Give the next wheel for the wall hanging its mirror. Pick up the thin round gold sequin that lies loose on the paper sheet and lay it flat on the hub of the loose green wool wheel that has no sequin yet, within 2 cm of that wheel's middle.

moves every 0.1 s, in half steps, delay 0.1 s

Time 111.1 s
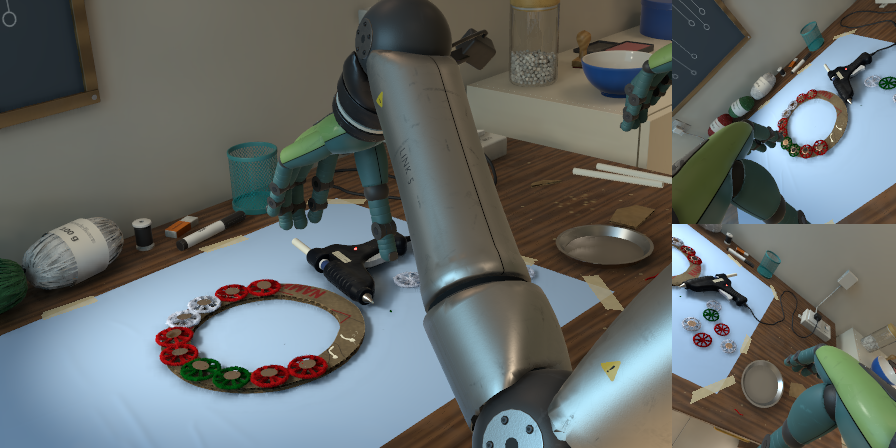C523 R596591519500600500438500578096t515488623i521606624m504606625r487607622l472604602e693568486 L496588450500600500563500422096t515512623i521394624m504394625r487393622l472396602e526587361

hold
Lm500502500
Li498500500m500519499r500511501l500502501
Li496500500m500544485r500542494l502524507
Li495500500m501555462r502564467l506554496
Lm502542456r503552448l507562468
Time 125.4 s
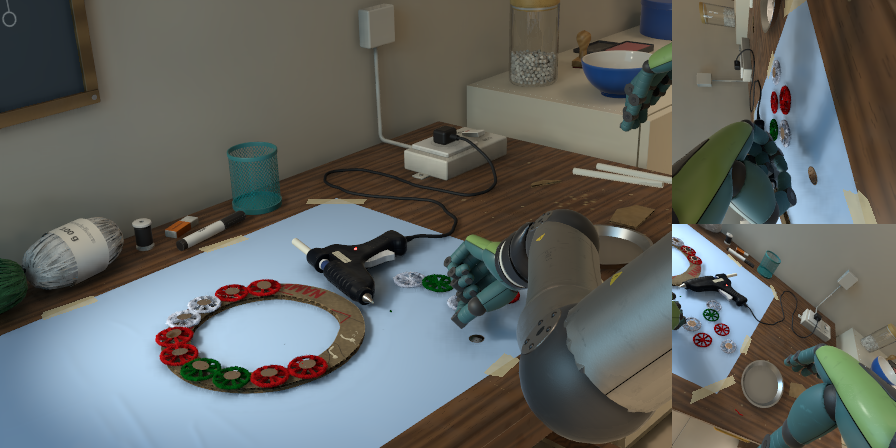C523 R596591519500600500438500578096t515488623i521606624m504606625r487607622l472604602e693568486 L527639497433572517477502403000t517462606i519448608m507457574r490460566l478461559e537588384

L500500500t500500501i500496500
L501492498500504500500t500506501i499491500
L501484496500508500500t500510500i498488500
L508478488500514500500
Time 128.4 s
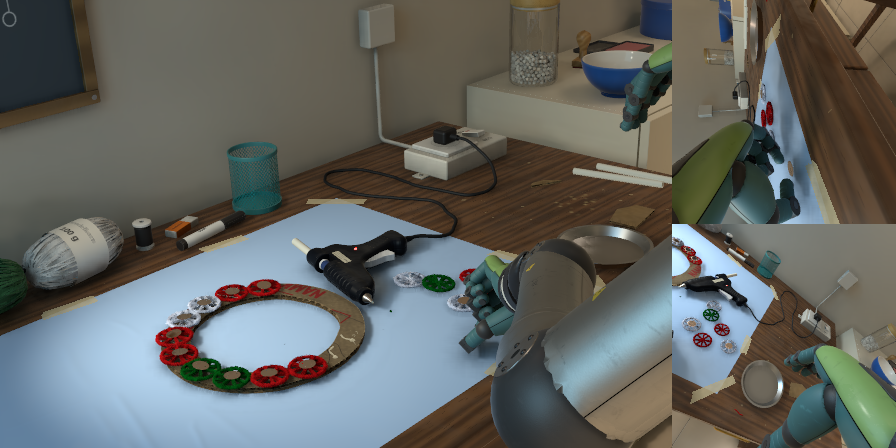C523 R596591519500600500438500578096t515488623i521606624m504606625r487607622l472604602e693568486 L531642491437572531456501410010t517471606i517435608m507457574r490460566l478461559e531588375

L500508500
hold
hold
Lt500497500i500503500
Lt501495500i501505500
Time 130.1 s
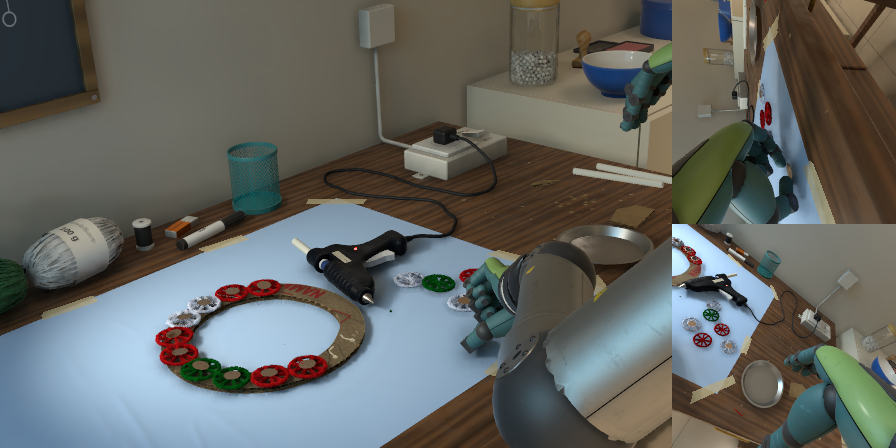C523 R596591519500600500438500578096t515488623i521606624m504606625r487607622l472604602e693568486 L531643491438572531457501410004t517468607i518441608m507457571r490459563l479460557e531588375

L499482502
L499486502
L500492500
hold
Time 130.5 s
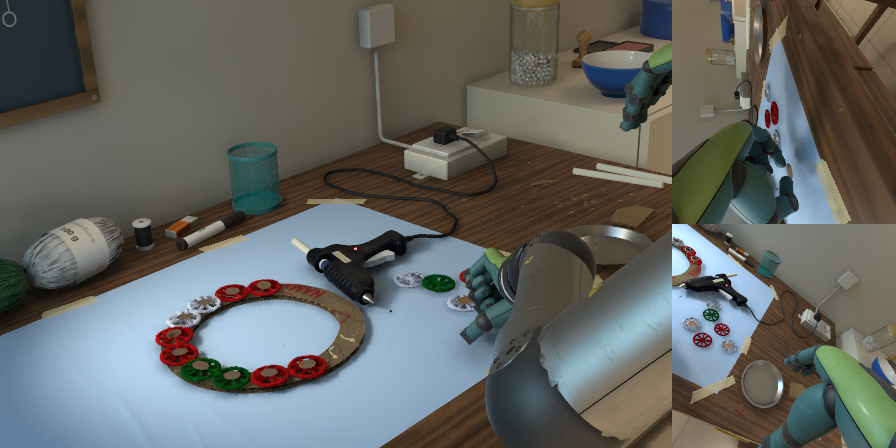C523 R596591519500600500438500578096t515488623i521606624m504606625r487607622l472604602e693568486 L531640491438572531456501410004t517468607i518441608m507457571r490459563l479460557e530587375

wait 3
L499500502
L499500504
L496500505
L496500507
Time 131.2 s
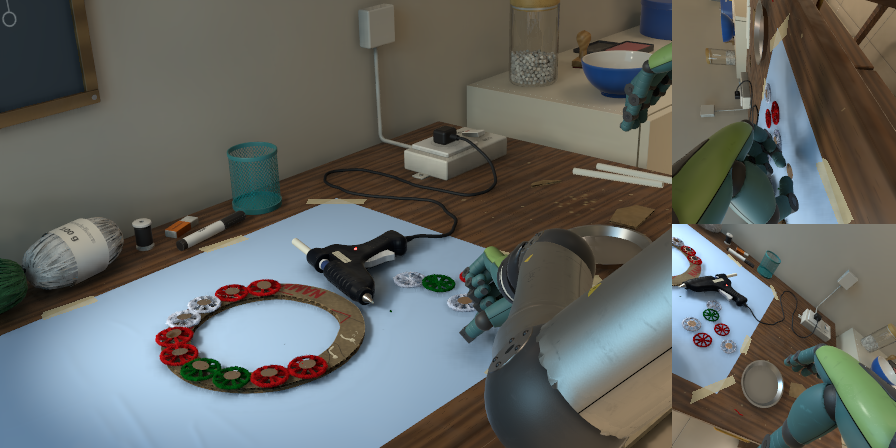C523 R596591519500600500438500578096t515488623i521606624m504606625r487607622l472604602e693568486 L531640492437572531457501410004t517468607i518441608m507457571r490459563l479460557e530587375

L493498510
L492498514
L489498515
L491498516
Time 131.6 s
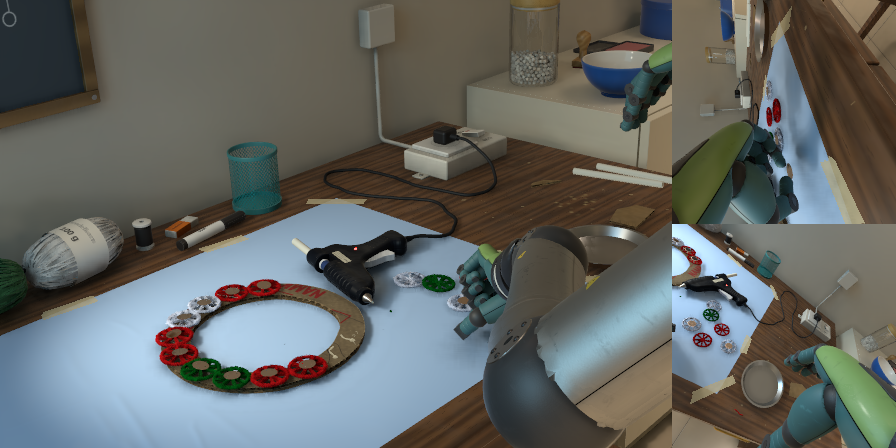C523 R596591519500600500438500578096t515488623i521606624m504606625r487607622l472604602e693568486 L529640494438572531457501410004t517468607i518441608m507457571r490459563l479460557e530586378

L489500515
L488498517
L488498517
L490498518
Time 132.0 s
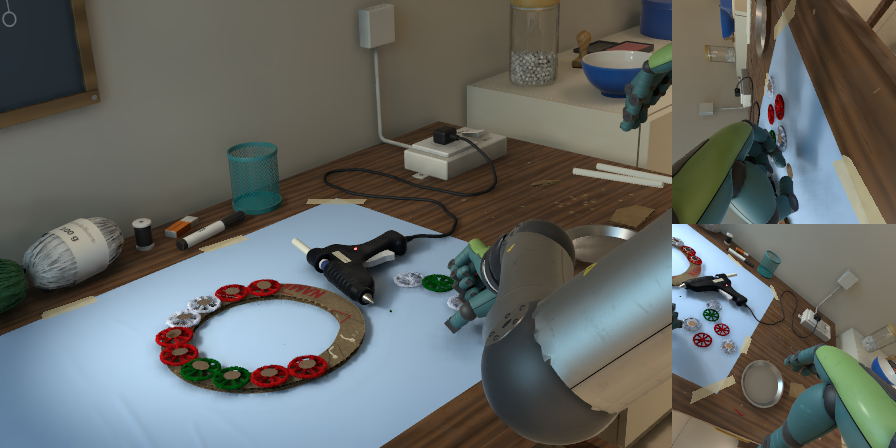C523 R596591519500600500438500578096t515488623i521606624m504606625r487607622l472604602e693568486 L527639498438572531457501410004t517468607i518441608m507457571r490459563l479460557e530584381

L490500518
L490498518
L490498518
L490498518
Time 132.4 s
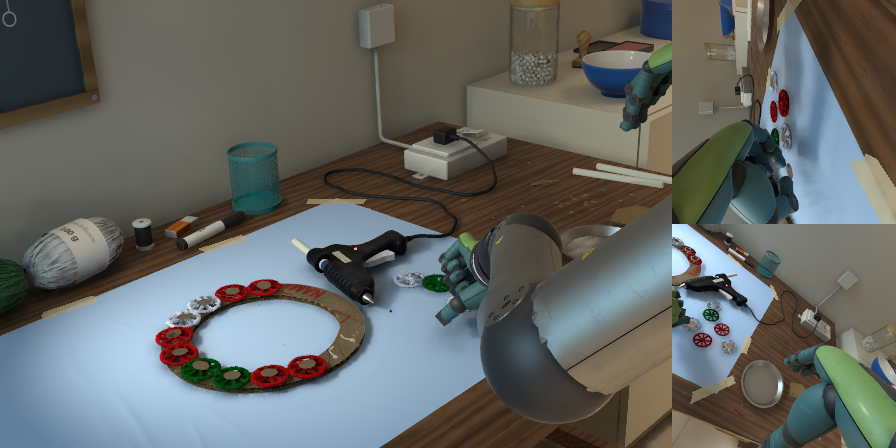C523 R596591519500600500438500578096t515488623i521606624m504606625r487607622l472604602e693568486 L525639502438572531456501410004t517468607i518441608m507457571r490459563l479460557e531583385

L492498519
L492500519
L492500519
L494498519
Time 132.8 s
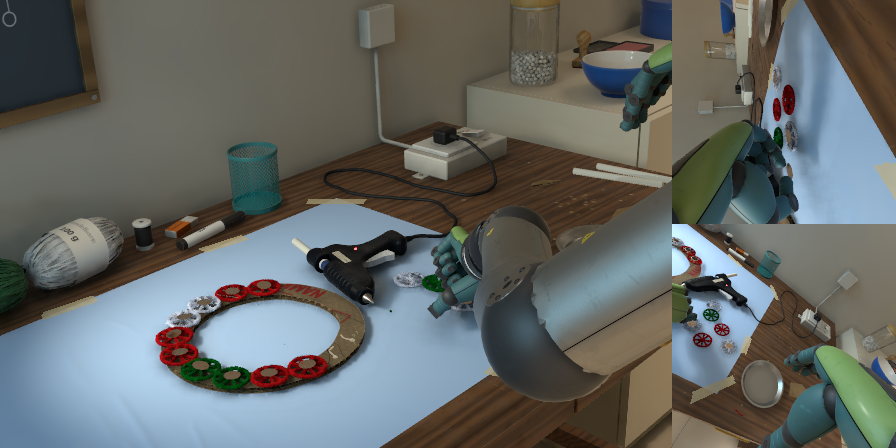C523 R596591519500600500438500578096t515488623i521606624m504606625r487607622l472604602e693568486 L523639506438572531456501410004t517468607i518441608m507457571r490459563l479460557e532581389

L494498519
L496498520
L498496520
L498498520
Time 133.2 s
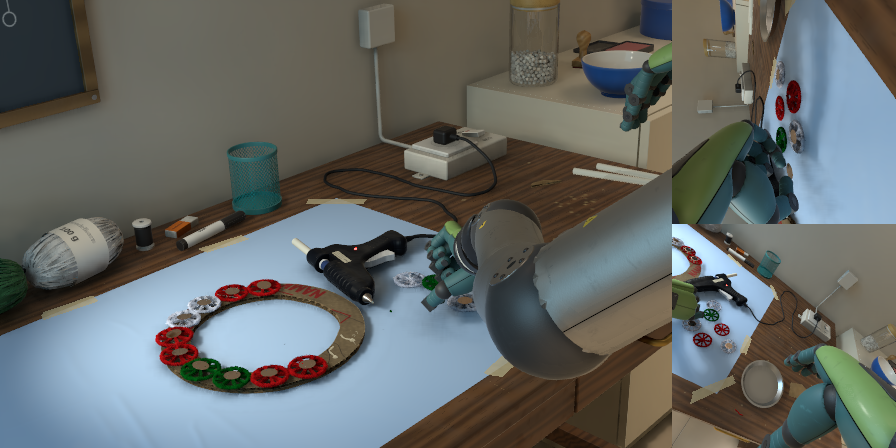C523 R596591519500600500438500578096t515488623i521606624m504606625r487607622l472604602e693568486 L522639510438572531456501410004t517468607i518441608m507457571r490459563l479460557e533580393

L497500518
L498498520
L500496521
L502498520
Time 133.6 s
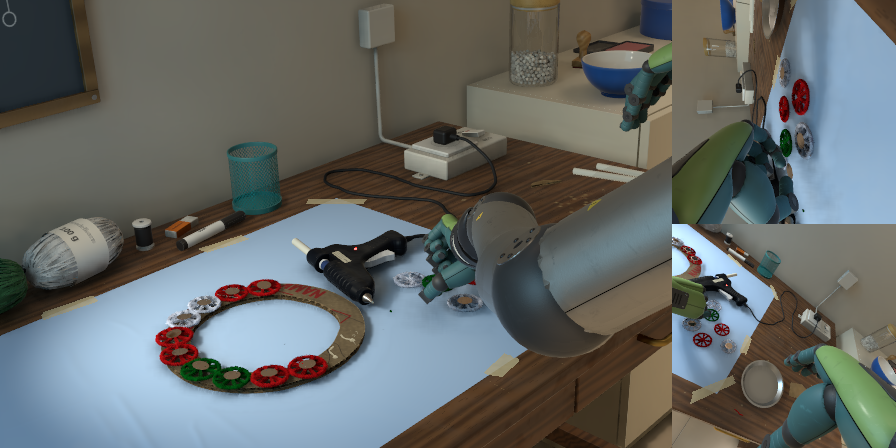C523 R596591519500600500438500578096t515488623i521606624m504606625r487607622l472604602e693568486 L521638515438572531456501410004t517468607i518441608m507457571r490459563l479460557e535578398

L502500520
L500498521
L502498521
L504498520
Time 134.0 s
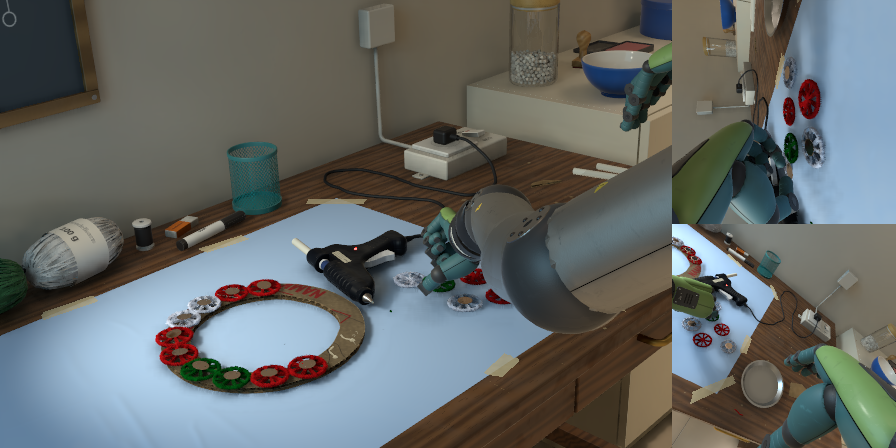C523 R596591519500600500438500578096t515488623i521606624m504606625r487607622l472604602e693568486 L522638519438572531456501410004t517468607i518441608m507457571r490459563l479460557e538576403

L504498520
L502498520
L503498518
L503498518
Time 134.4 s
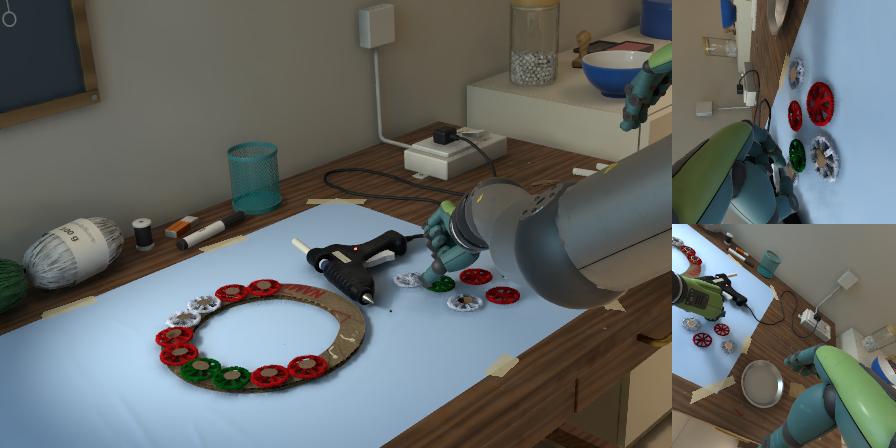C523 R596591519500600500438500578096t515488623i521606624m504606625r487607622l472604602e693568486 L522638523438572531456501410004t517468607i518441608m507457571r490459563l479460557e541575407

L503498518
L502500513
L502500509
hold
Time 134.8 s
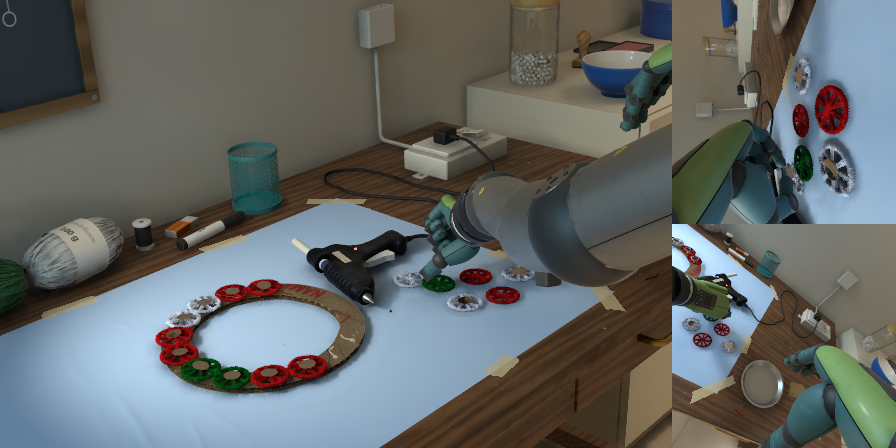C523 R596591519500600500438500578096t515488623i521606624m504606625r487607622l472604602e693568486 L523638526438572531456501410004t517468607i518441608m507457571r490459563l479460557e544572412

L501500502
L500500500501498498500
hold
L500500500500500500500
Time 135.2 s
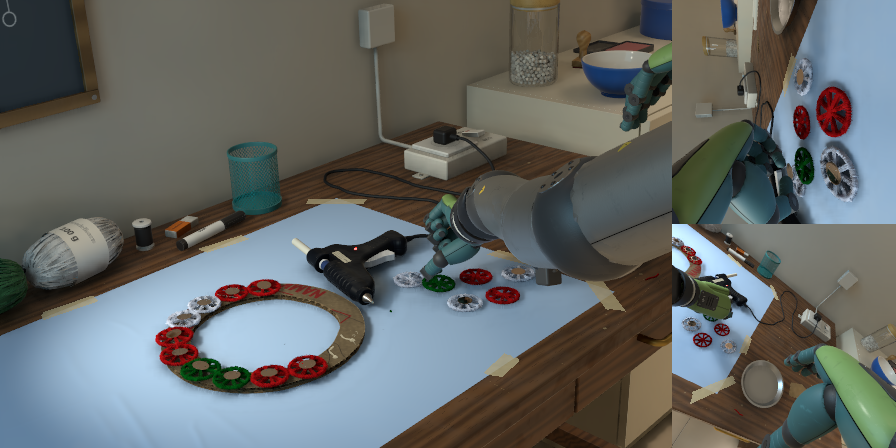C523 R596591519500600500438500578096t515488623i521606624m504606625r487607622l472604602e693568486 L523637527438572531457502410004t517468607i518441608m507457571r490459563l479460557e545572412

hold
hold
L502504501
L502508501
L504510501
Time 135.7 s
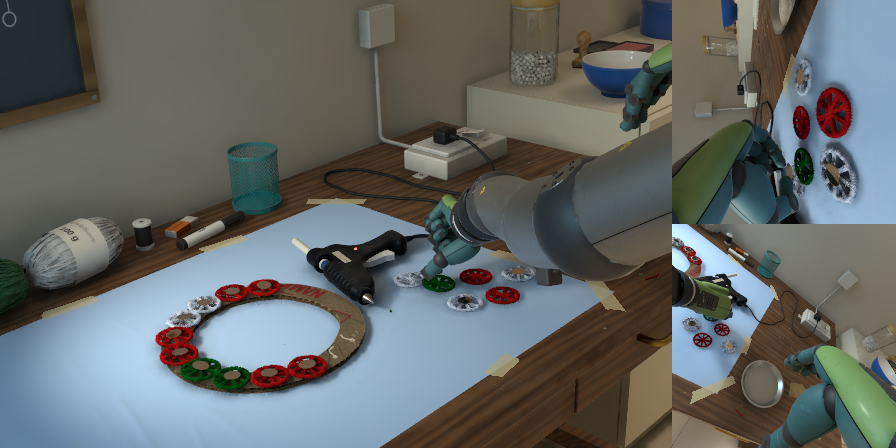C523 R596591519500600500438500578096t515488623i521606624m504606625r487607622l472604602e693568486 L523638527438572531457501410004t517468607i518441608m507457571r490459563l479460557e545572412

L504510501
L502510499
L502510499
L502508501
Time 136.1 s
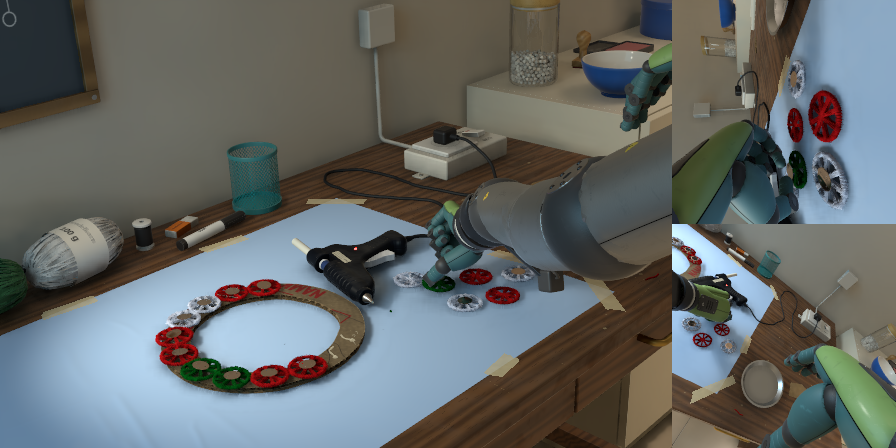C523 R596591519500600500438500578096t515488623i521606624m504606625r487607622l472604602e693568486 L524641527438572531457501410004t517468607i518441608m507457571r490459563l479460557e547573413

L500506500
L500504500
L500506500
hold
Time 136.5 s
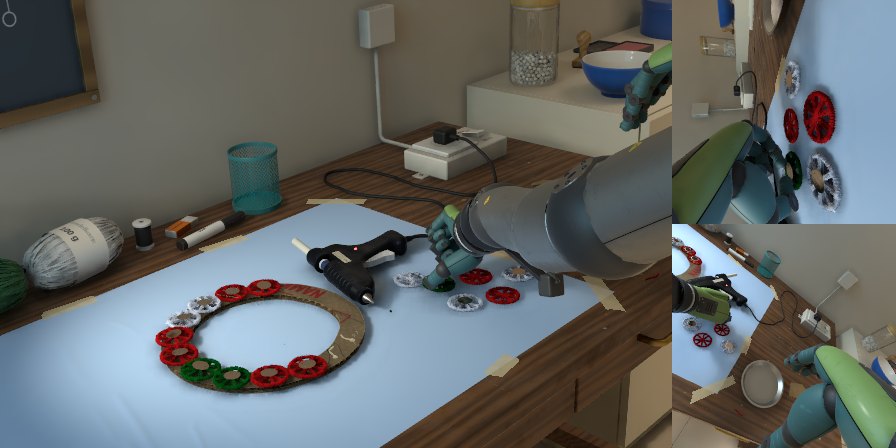C523 R596591519500600500438500578096t515488623i521606624m504606625r487607622l472604602e693568486 L524642527438572531457502410004t517468607i518441608m507457571r490459563l479460557e548573414

L500500500
hold
hold
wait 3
Li500502500
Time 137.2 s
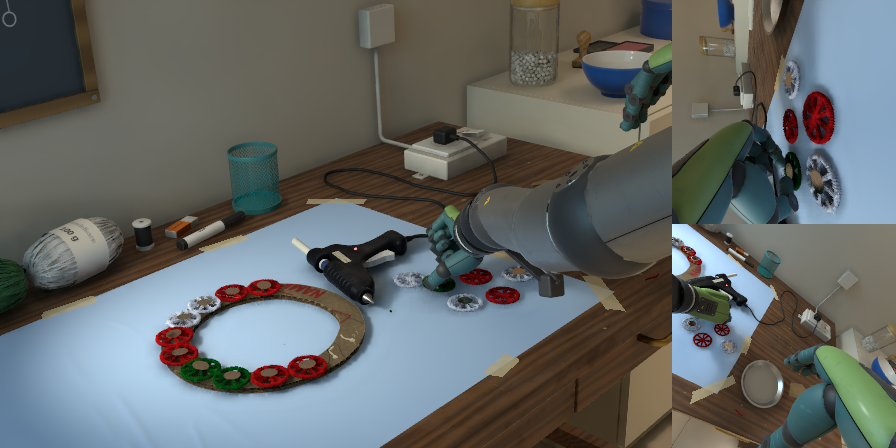C523 R596591519500600500438500578096t515488623i521606624m504606625r487607622l472604602e693568486 L524642527438572531457501410004t517468607i518441608m507457571r490459563l479460557e548573414

Lt500499500i500501500
Lt500501500i500499500
Lt500502500
Lt500503500i500497500
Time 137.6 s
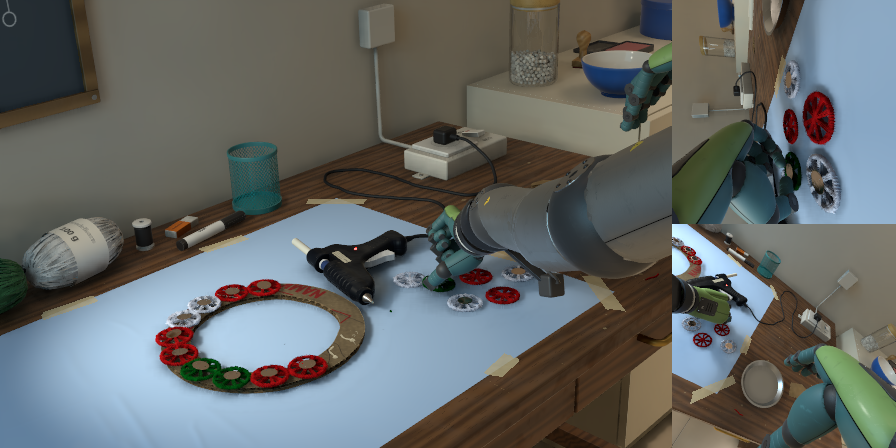C523 R596591519500600500438500578096t515488623i521606624m504606625r487607622l472604602e693568486 L524642527438572531457501410005t517469607i518440608m507457571r490459563l479460557e548573414

Lt500503500i499494500m500500502r500500501l500500501
Lr500500502l500500502
Lm500500503l500501502
L500498500t500500499i500500499r500500502l500500501
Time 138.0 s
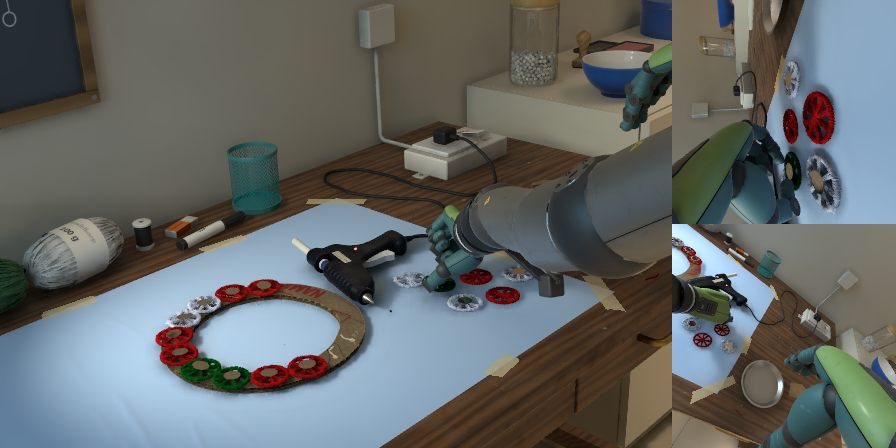C523 R596591519500600500438500578096t515488623i521606624m504606625r487607622l472604602e693568486 L524642527438572531457501410011t517472607i517435608m507457573r490459564l478460558e548573414

L500490500l500500501
L501482498r500501501l500500501
L501468498497500495500
L500454494495500490500t500502500i500497500
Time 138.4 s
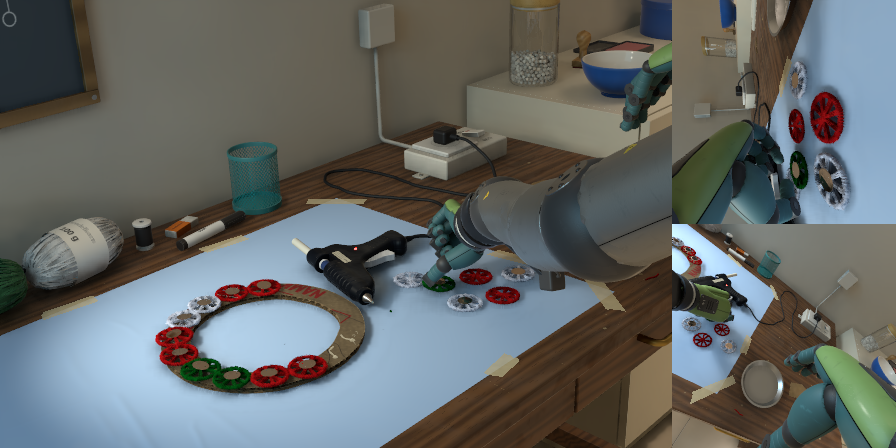C523 R596591519499600500438500578096t515488623i521606624m504606625r487607622l472604602e693568486 L524638527439573530457501410010t517471606i518435608m507457574r490460566l478461559e545572412

L501434482491500483500t499508502i499492500
L502420465487500475500t498511502i498487500m499500500
L505416447483502472500t497514508i498484509
L509422436483502472500t498515513i498483517
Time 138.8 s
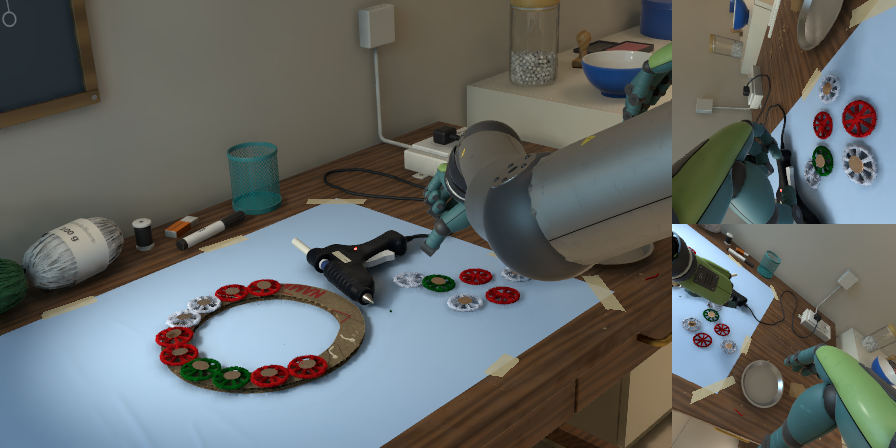C523 R596591519499600500438500578096t515488623i521606624m504606625r487607622l472604602e693568486 L525624521449583525457501410024t516480608i516425608m506457574r490460566l478461559e535569407

L508436438487500473500t499518515i499484516
L508450446488500478500t503520510i500487508
L507466456491500483500t502517503i501486500
L504476468493500488500t501511499i501489498e477486479
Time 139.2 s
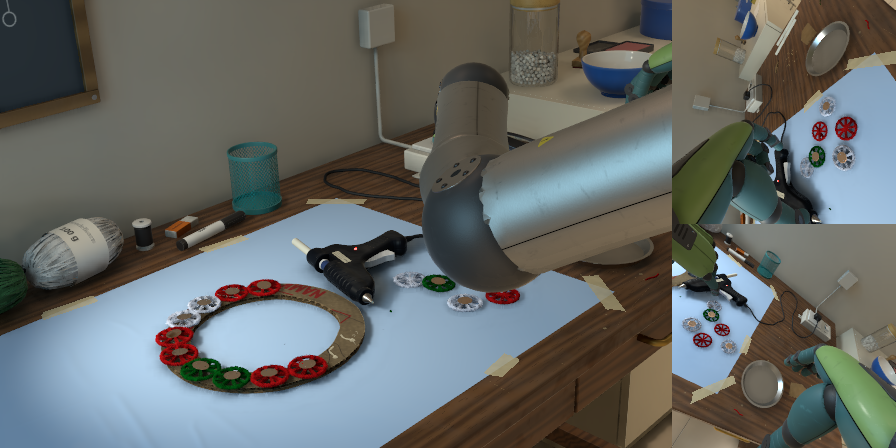C523 R596591519499600500438500578096t515488623i521606624m504606625r487607622l472604602e693568486 L528611507466592517456501410061t517506625i515402625m506457574r490460566l478461559e521565395

L501488482t498507498
L500496494497500497500
Lt499502500
L499500502
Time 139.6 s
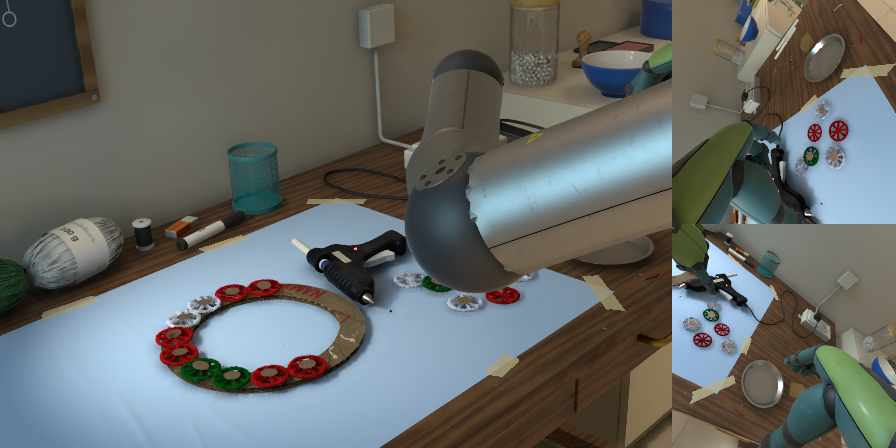C523 R596591519500600500438500578096t515488623i521606624m504606625r487607622l472604602e693568486 L528609505469594515456500410072t515512623i515395624m506457574r490460566l478461559e519563393

hold
hold
hold
hold
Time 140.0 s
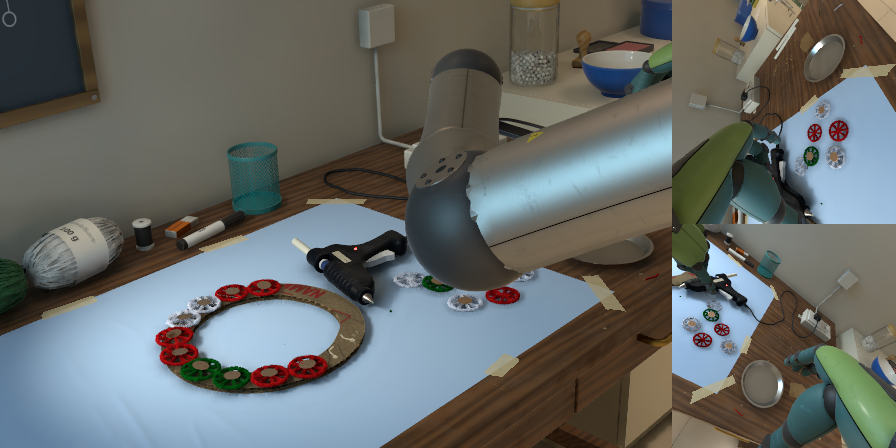C523 R596591519500600500438500578096t515488623i521606624m504606625r487607622l472604602e693568486 L528609505469594515456500410072t515512623i515395624m506457574r490460566l478461559e519563394

hold
hold
hold
hold
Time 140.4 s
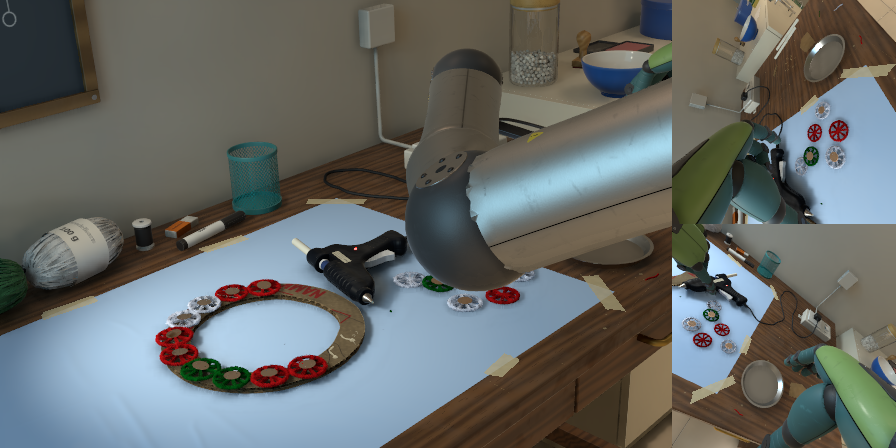C523 R596591519500600500438500578096t515488623i521606624m504606625r487607622l472604602e693568486 L528609505469594515456500410071t515512623i515395624m506457574r490460566l478461559e519563394

hold
hold
hold
hold
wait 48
done
